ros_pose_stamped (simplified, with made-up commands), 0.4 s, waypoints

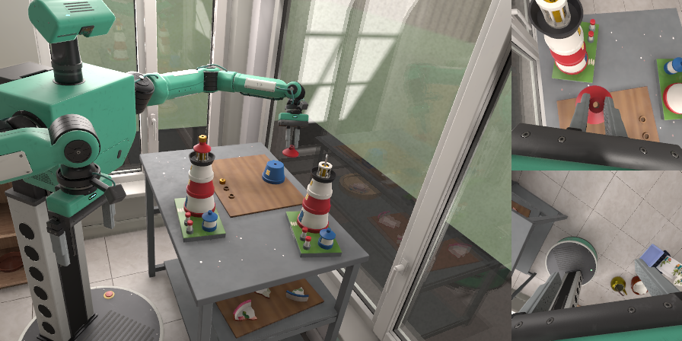R 413 -358 427, 0 0 -100, 0 -100 0, 110. L 568 560 285, 22 -45 -87, -89 -46 1, 21. Base. Camera 874 -805 945, -27 83 -50, 93 36 11
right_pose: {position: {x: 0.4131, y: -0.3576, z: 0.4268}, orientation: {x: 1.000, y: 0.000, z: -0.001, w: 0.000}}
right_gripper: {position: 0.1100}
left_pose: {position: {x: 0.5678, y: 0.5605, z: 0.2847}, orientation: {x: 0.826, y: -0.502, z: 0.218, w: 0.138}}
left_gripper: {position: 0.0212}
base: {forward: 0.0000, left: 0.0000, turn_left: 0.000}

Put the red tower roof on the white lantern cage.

right_pose: {position: {x: 0.4131, y: -0.3582, z: 0.4267}, orientation: {x: 1.000, y: 0.000, z: -0.001, w: 0.000}}
left_pose: {position: {x: 0.6726, y: 0.5016, z: 0.3800}, orientation: {x: 0.924, y: -0.281, z: 0.246, w: 0.079}}
left_gripper: {position: 0.0152}
base: {forward: -0.0001, left: 0.0000, turn_left: 0.000}
